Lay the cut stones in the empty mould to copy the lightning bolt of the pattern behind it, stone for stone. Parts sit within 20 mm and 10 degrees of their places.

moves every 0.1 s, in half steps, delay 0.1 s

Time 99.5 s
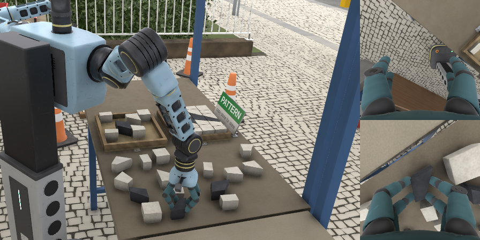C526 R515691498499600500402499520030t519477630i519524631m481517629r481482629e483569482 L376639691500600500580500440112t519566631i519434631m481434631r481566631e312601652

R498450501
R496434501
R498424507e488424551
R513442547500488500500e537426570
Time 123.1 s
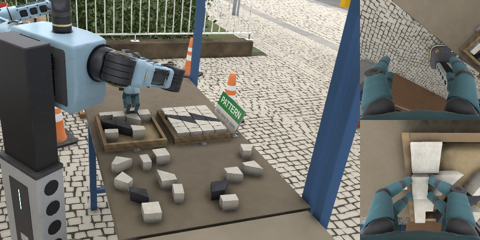C526 R459686654500600500533500406028t519478630i519522630m481522631r481478631e501623590 L376639691500600500580500440112t519566631i519434631m481434631r481566631e312601651

R500494497t500497500i500503500m500503500r500497500
R500482497t500495500i500505500m500505500r500495500
R508470491t500483500i500517500m500517500r500483500
R543474464500504500500t500478500i500522500m500522500r500478500
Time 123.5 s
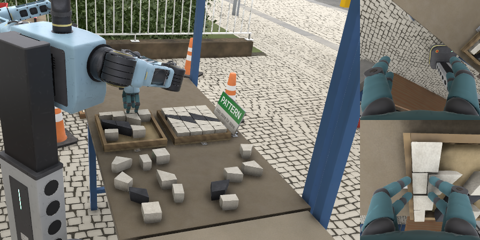C526 R459683654500600500534500406042t519471631i519529631m481529631r481471631e501622590 L376639691500600500580500440112t519566631i519434631m481434631r481566631e312601651

R582484432500506500500t500482500i500518500
R611494408500508500500
R620498398500506500500m500505500
R623500395498506501500r500498500
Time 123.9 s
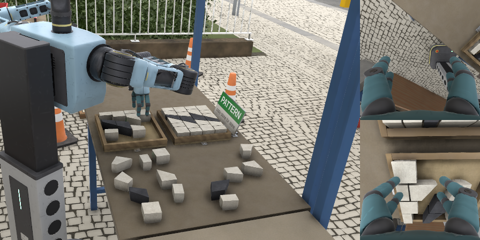C526 R476681642500600501530501405077t519453631i519546631m481546631r481454631e515621575 L376639691500600500580500440112t519566631i519434631m481434631r481566631e312601651

R622500396497506500500
R622500396
R622500396499504498500
R622500396499504498500
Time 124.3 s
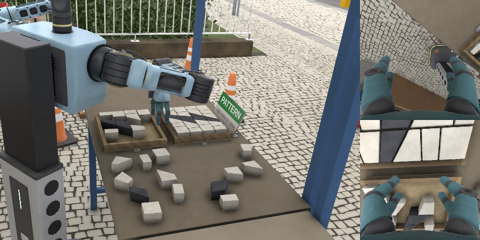C526 R495681627500600501528501404078t519453631i519547631m481547631r481453631e524619559 L376639691500600500580500440112t519566631i519434631m481434631r481566631e312601651

R622500396498506501500
R622500396497506500500
R623500398
R622498399499504498500
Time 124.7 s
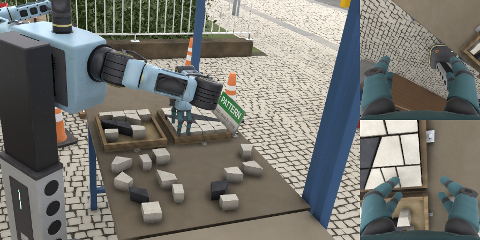C526 R520682608500600500524500403078t519453631i519547631m481547631r481453631e528614533 L376639691500600500580500440112t519566631i519434631m481434631r481566631e312601651

R622498399500506500500
R620500398
R622500399499506498500
R622498399
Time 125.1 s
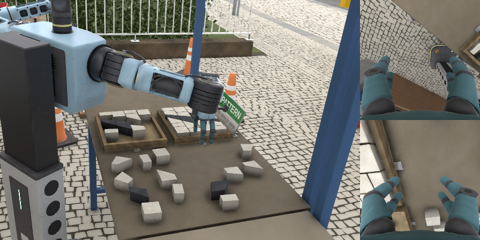C526 R542682591499600500521501402078t519453631i519547631m481547631r481453631e526609518 L376639691500600500580500440112t519566631i519434631m481434631r481566631e312601651

R622500399499506498500
R620504398
R620510400500506497500
R620520400500506497500
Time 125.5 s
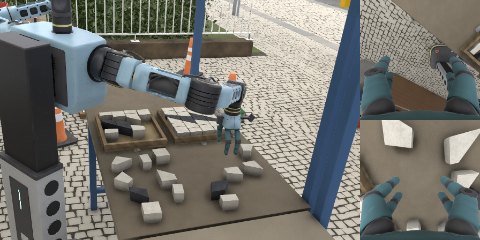C526 R564682574499600500518500402078t519453631i519547631m481547631r481453631e524607512 L376639691500600500580500440112t519566631i519434631m481434631r481566631e312601651

R614526406
R579520432
R539510465499502498500
hold
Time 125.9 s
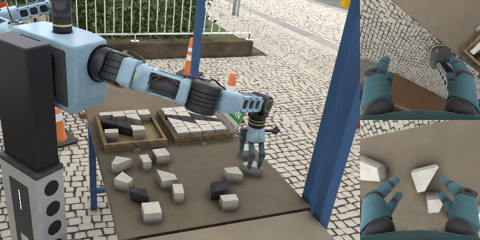C526 R580686562499600501516501401078t519453631i519547631m481547631r481453631e525609513 L376639691500600500580500440112t519566631i519434631m481434631r481566631e312601651

hold
hold
hold
hold
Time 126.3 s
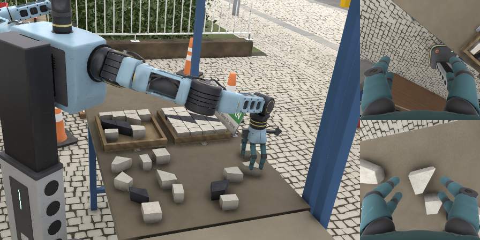C526 R580686562500600500516500401078t519453631i519547631m481547631r481453631e525609513 L376639691500600500580500440112t519566631i519434631m481434631r481566631e312601651

R497500503
hold
R497500503
hold
R497500500
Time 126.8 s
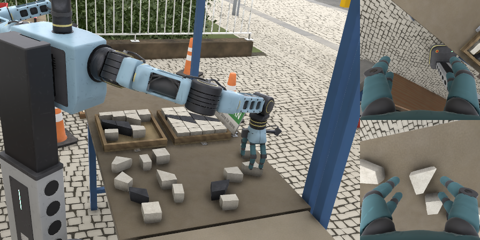C526 R579686562500600500516500401078t519453631i519547631m481547631r481453631e525609513 L376639691500600500580500440112t519566631i519434631m481434631r481566631e312601651

hold
hold
R497518497t500513500i500488500m500488500r500512500
R497534497e503504510
R497532497t500512500i500488500m500489500r500512500
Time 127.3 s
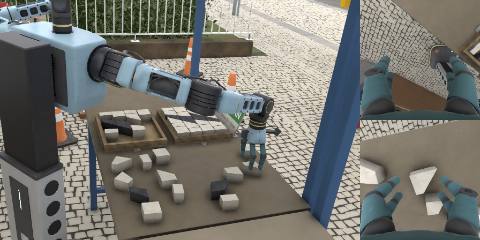C526 R579688562500600500516500401066t519460631i519542631m481542631r481458631e525609514 L376639691500600500580500440112t519566631i519434631m481434631r481566631e312601651

R499516498t500512500i500488500m500488500r500512500
Rt500512500i500488500m500488500r500512500
Ri500501500m500488500r500512500
R499500498t500502499i500496499m500497499r500503499
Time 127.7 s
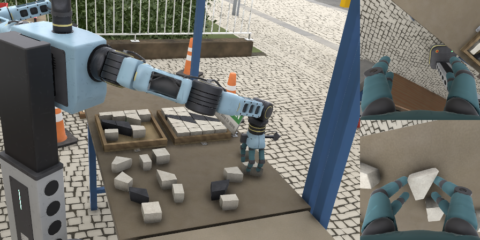C526 R579691562500600500516500401046t519471631i519533632m481528631r481472631e525609515 L376639691500600500580500440112t519566631i519434631m481434631r481566631e312601651

Rt500507498i500484497m500491497r500508497
R499500498t500512496i500474493m500484494r500515494
Rt500515496i500473493m500482494r500518494
Rm500488496r500512496
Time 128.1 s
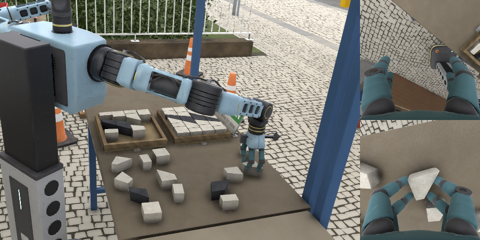C526 R579691562500600500516500401045t519471631i519532631m481518629r481481629e525609515 L376639691500600500580500440112t519566631i519434631m481434631r481566631e312601651

R499496498t500515496m500490496
R499486498
R496470501
R482444513
R460424528
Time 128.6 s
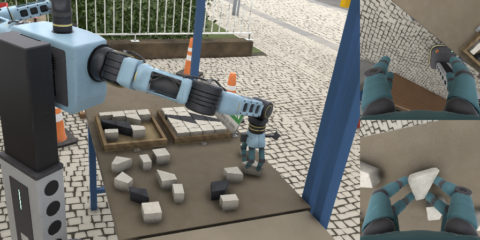C526 R579690562500600500516500401044t519472631i519532631m481518629r481482629e525609514 L376639691500600500580500440112t519566631i519434631m481434631r481566631e312601651

R430426553500502500500
R402444573500504500500
R385468587
R378486594500504500500
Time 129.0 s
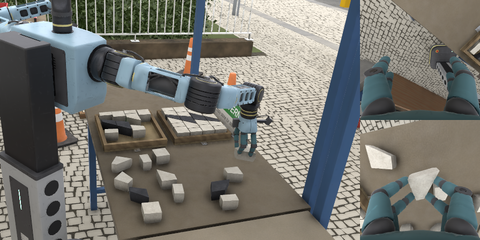C526 R567678572501600500515500401044t519472631i519532631m481518629r481482629e524605510 L376639691500600500580500440112t519566631i519434631m481434631r481566631e312601651

R376496595501506502500
R376498595501506502500
R378498594500506503500e519516552
R376498592e521516563
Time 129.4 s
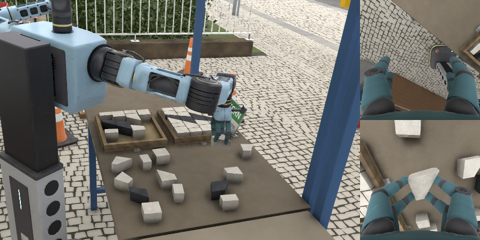C526 R545677587501600500511500401044t519472631i519532631m481518629r481482629e526608516 L376639691500600500580500440112t519566631i519434631m481434631r481566631e312601651

R378498594501504502500e520518571
R376498592501504502500e518522584
R379498592501506502500e514526595
R378498591e509526604
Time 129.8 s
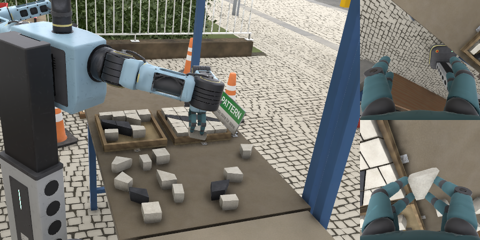C526 R523677603501600500509500400044t519472631i519532631m481518629r481482629e529611530 L376639691500600500580500440112t519566631i519434631m481434631r481566631e312601651

R379498592501506502500
R378498591
R379498592501506502500
R381500591
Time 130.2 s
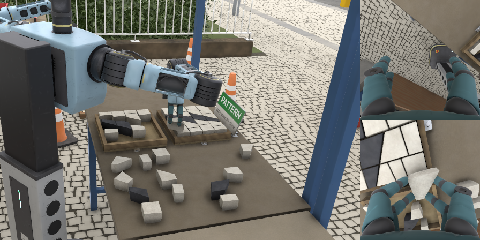C526 R505677617500600500506500400044t519472631i519532631m481518629r481482629e528615545 L376639691500600500580500440112t519566631i519434631m481434631r481566631e312601651

R379500590502504499500
R386500584502504499500
R419500559
R459500529501502502500
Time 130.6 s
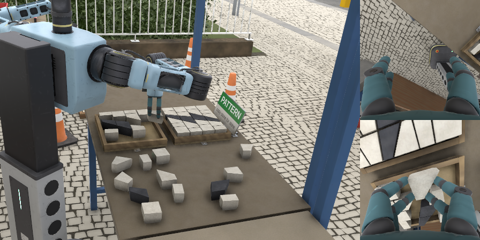C526 R483677633501600499503499400044t519472631i519532631m481518629r481482629e521619567 L376639691500600500580500440112t519566631i519434631m481434631r481566631e312601651

hold
hold
hold
hold
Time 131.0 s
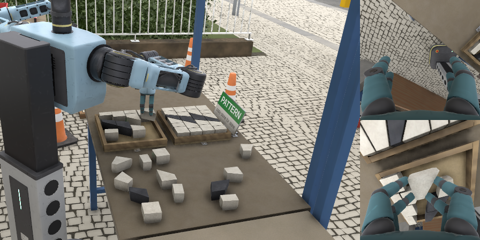C526 R478678637500600500502500400044t519472631i519532631m481518629r481482629e518620572 L376639691500600500580500440112t519566631i519434631m481434631r481566631e312601651

hold
R500496497
R501496494
hold
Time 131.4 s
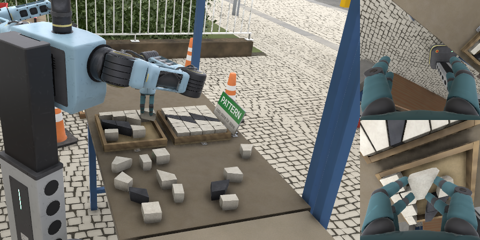C526 R478677637500600500502500400044t519472631i519532631m481518629r481482629e518620572 L376639691500600500580500440112t519566631i519434631m481434631r481566631e312601651

R502498496
hold
hold
hold
R503512497502498499500
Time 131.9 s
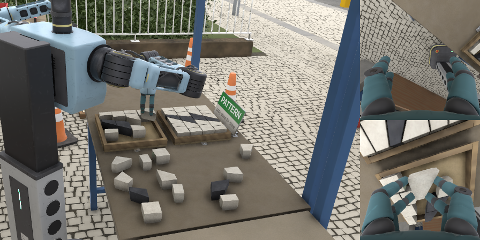C526 R478677637500600500502500400044t519472631i519532631m481518629r481482629e518620571 L376639691500600500580500440112t519566631i519434631m481434631r481566631e312601651

R506530498
R506548498
R503556497
R502548496
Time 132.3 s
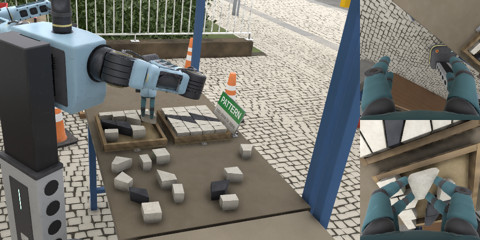C526 R479683637500600500503500400044t519472631i519532631m481518629r481482629e518623571 L376639691500600500580500440112t519566631i519434631m481434631r481566631e312601651

R500532497
R500514497
hold
hold
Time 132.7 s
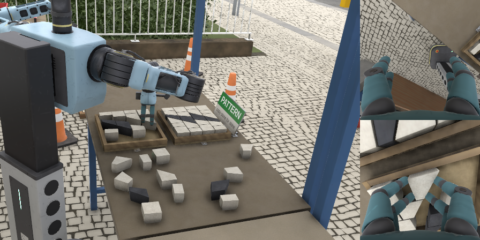C526 R479689637500600500503500400044t519472631i519532631m481518629r481482629e517624571 L376639691500600500580500440112t519566631i519434631m481434631r481566631e312601651

hold
R500500497500498500500t500511498i500480496m500493498r500508498
Rt500504499i500493499m500498499r500503499
R500498497500498500500t500499500i500501500m500501500r500499500
Rt500497500i500503500m500503500r500497500
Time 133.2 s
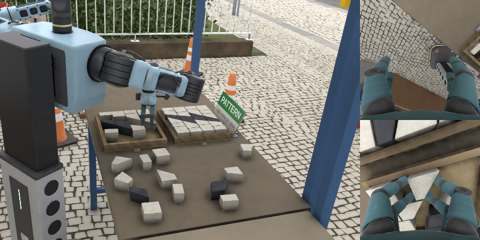C526 R479689637500600500504500400047t519471631i519533631m481519629r481481629e517624571 L376639691500600500580500440112t519566631i519434631m481434631r481566631e312601651

R500498497t500495500i500505500m500505500r500495500
R500494497t500487500i500513500m500519502r500481502
R500470497t500491500i500509500m500518502r500482502
R500448497i500502500m500514501r500486501
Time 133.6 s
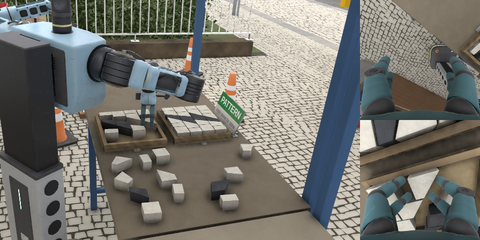C526 R479688637501600500504500400067t519460631i519543631m481533631r481467631e517624571 L376639691500600500580500440112t519566631i519434631m481434631r481566631e312601651

R500452497m500507500r500493500
Rm500504500
hold
hold
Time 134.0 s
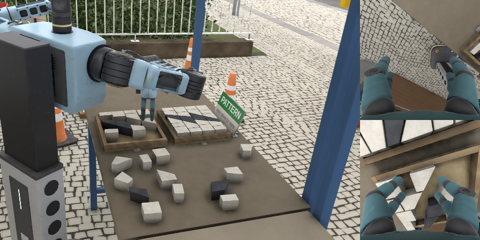C526 R479682637501600500504500400066t519459631i519541631m481540631r481460631e518622571 L376639691500600500580500440112t519566631i519434631m481434631r481566631e312601651

hold
R549500475500524500500t500497500i500503500m500504500r500496500
R598498452500548500500
R633498434501564502500
R642498429501568502500
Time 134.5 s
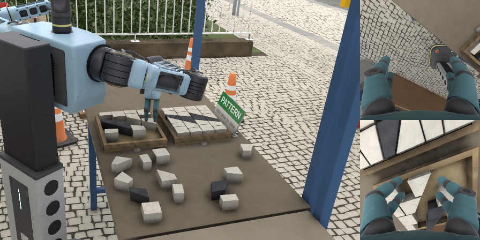C526 R489682633500600500487500401070t519457631i519543631m481543631r481457631e523621561 L375639691500600500580499440112t519566631i519434631m481434631r481566631e312601651

R642500429500570500500
R641500432499570498500e519476414
R641500432499570498500
R643498431499570498500
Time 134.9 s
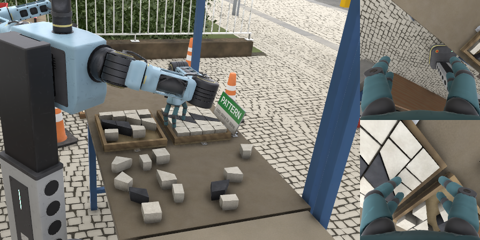C526 R514682622500600500447500415071t519456631i519544631m481544631r481457631e528617545 L376639691500600500580500440112t519566631i519434631m481434631r481566631e312601651

R642498429500570500500
R642498429500570500500
R643498431499570498500
R643500431499570498500
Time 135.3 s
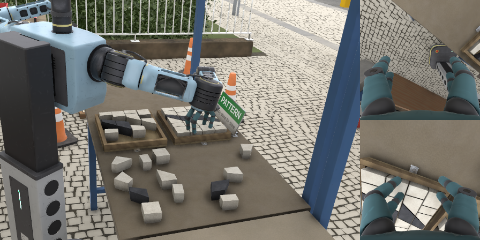C526 R540682610499600500417500445071t519456631i519544631m481544631r481457631e528615535 L376639691500600500580500440112t519566631i519434631m481434631r481566631e312601651

R641504432500570497500
R641512432500570497500
R641520432500570497500
R631526436499566498500
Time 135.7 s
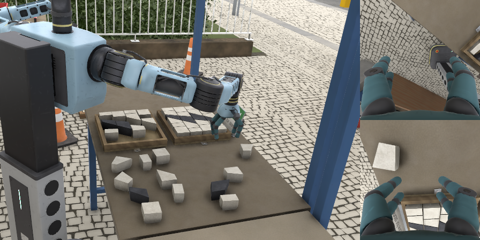C526 R562683601499600500402499479071t519456631i519544631m481544631r481457631e528614533 L376639691500600500580500440112t519566631i519434631m481434631r481566631e312601651

R589520454499546498500
R543510477
hold
hold
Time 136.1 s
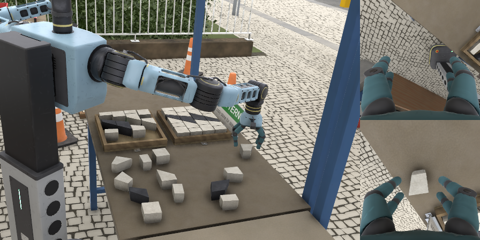C526 R581686593499600500400499510071t519456631i519544631m481544631r481457631e528616539 L376639691500600500580500440112t519566631i519434631m481434631r481566631e312601651

R497500500500500497500
hold
hold
R499518498t500507500i500494500m500493500r500507500
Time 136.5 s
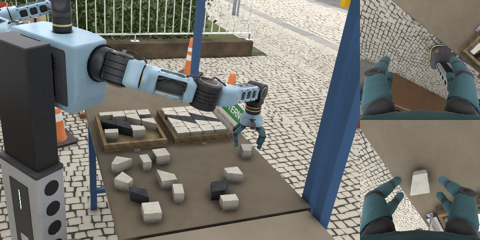C526 R580686593500600500401500510071t519456631i519544631m481544631r481457631e528616538 L376639691500600500580500440112t519566631i519434631m481434631r481566631e312601651

R499534498500502500500t500513500i500488500m500487500r500513500
R499532498t500512500i500488500m500487500r500513500
Rt500512500i500488500m500488500r500512500
Rt500512500i500488500m500488500r500512500
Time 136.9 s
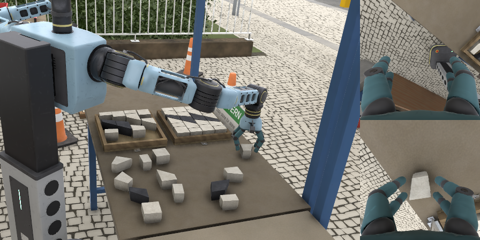C526 R581691593500600500401500511048t519469631i519533631m481532631r481468631e528618540 L376639691500600500580500440112t519566631i519434631m481434631r481566631e312601651

R499500498t500501500i500498500m500499500r500501500
Rt500500499i500496499m500493499r500507499
Rt500504498i500489496m500485496r500515496
Rt500512496i500480493m500476493r500524493
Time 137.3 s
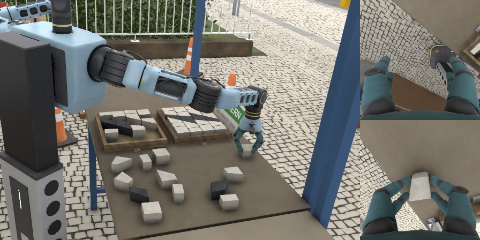C526 R581691593500600500401500511036t519474630i519526631m481530631r481470631e528618540 L376639691500600500580500440112t519566631i519434631m481434631r481566631e312601651

R497498500
R499486498i500485495
R494472499t500508498
R478444505
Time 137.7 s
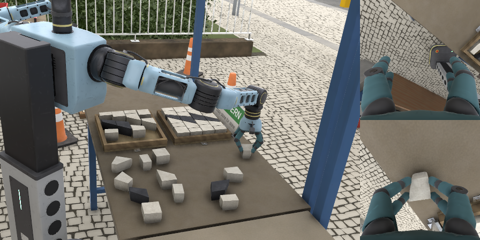C526 R581690593500600500401500511029t519477629i519523630m481529631r481471631e528617539 L376639691500600500580500440112t519566631i519434631m481434631r481566631e312601651

R452424511500494500500
R416426521500470500500
R384444529500444500500
R362468537498424501500
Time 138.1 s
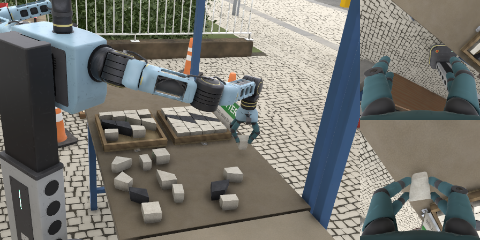C526 R574681595501600500400501506029t519477629i519523630m481529631r481471631e528614533 L376639691500600500580500440112t519566631i519434631m481434631r481566631e312601651

R353484539500416503500e498486476
R353496539500414503500
R353498539500414503500
R352500537500414503500
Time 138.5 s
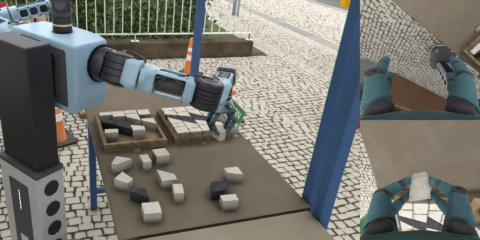C526 R547677602501600500411501454029t519477629i519523630m481529631r481471631e528611528 L376639691500600500580500440112t519566631i519434631m481434631r481566631e312601651

R352498537500414503500
R351498540500412503500
R353498539500412503500
R353500539500414503500
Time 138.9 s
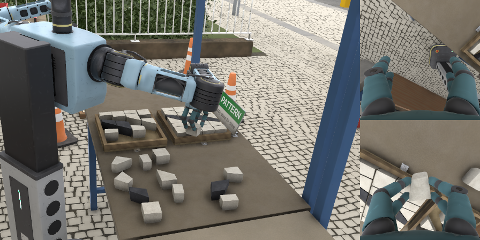C526 R521677608501600500446500416029t519477629i519523630m481529631r481471631e528614533 L376639691500600500580500440112t519566631i519434631m481434631r481566631e312601651

R353500539501414502500
R353500539501414502500
R360500535501418502500e489518593
R403500524500444500500
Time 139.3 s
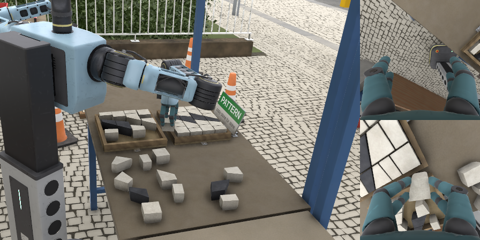C526 R495677614501600500495500400029t519477629i519523630m481529631r481471631e527618547 L376639691500600500580500440112t519566631i519434631m481434631r481566631e312601651

R451500510500470500500
hold
hold
hold
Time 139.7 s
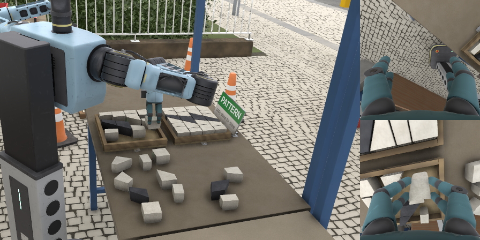C526 R486677616501600500514500401029t519477629i519523630m481529631r481471631e526618551 L376639691500600500580500440112t519566631i519434631m481434631r481566631e312601651

R502512499500500503500
R500530500
R500548500
R500556497
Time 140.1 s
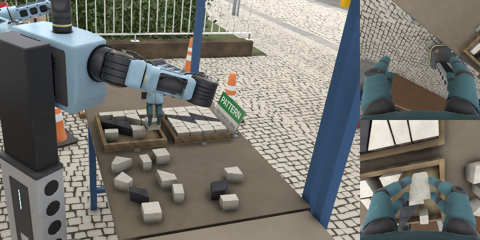C526 R486681616500600500515500401029t519477629i519523630m481529631r481471631e526620551 L376639691500600500580500440112t519566631i519434631m481434631r481566631e312601651

R500548497
R500532497
R500514497
hold
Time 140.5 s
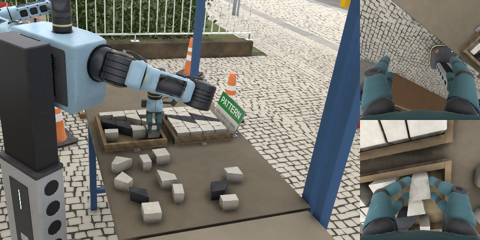C526 R486689617500600500514500401029t519477629i519523630m481529631r481471631e525623551 L376639691500600500580500440112t519566631i519434631m481434631r481566631e312601651

R500500497
hold
hold
R499500498500498500500t500504499i500493498m500488497r500512497
Rt500499500i500499500m500499500r500499500
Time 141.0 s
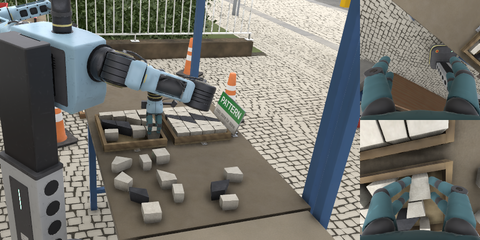C526 R486689616500600500515500401029t519477629i519523630m481529631r481471631e525623551 L376639691500600500580500440112t519566631i519434631m481434631r481566631e312601651

Rt500498500i500502500m500502500r500498500
Rt500496500i500504500m500504500r500496500
R500498497t500488501i500512501m500510500r500490500
R500494497t500488501i500513501m500510500
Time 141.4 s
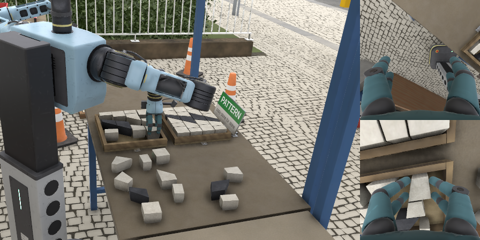C526 R486689617500600500515500401040t519471630i519528630m481534631r481466631e525623551 L376639691500600500580500440112t519566631i519434631m481434631r481566631e312601651

R500470497t500491501m500505500r500496500
R500448497m500501500
R500452497
hold
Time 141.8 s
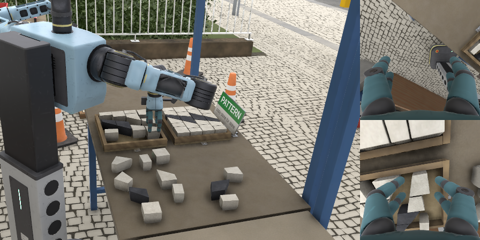C526 R486683616500600500515500401059t519463631i519537631m481539631r481461631e526621551 L376639691500600500580500440112t519566631i519434631m481434631r481566631e312601651

R500492497500498500500t500499500
hold
hold
R529498453500522500500t500494500i500506500m500505500r500495500
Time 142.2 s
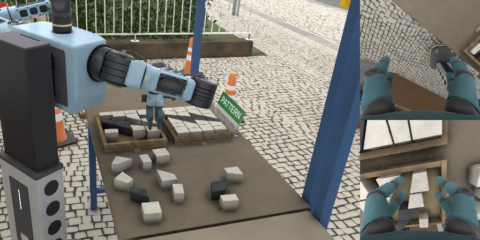C526 R486682616500600500516500401060t519462631i519538631m481539631r481461631e526620551 L376639691500600500580500440112t519566631i519434631m481434631r481566631e312601651

R556498407500546500500t500482500i500518500m500517500r500483500
R576500372502562499500
R580500361500566500500
R581500360500568500500
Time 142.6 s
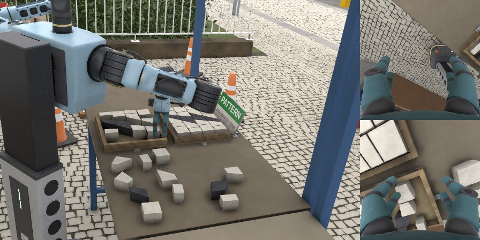C526 R498682599500600501485501401093t519445631i519554631m481554631r481446631e528616529 L376639691500600500580500440112t519566631i519434631m481434631r481566631e312601651

R581500363498568501500
R582500364498568501500
R582500364497566500500i500501500r500499500
R582500364497566500500
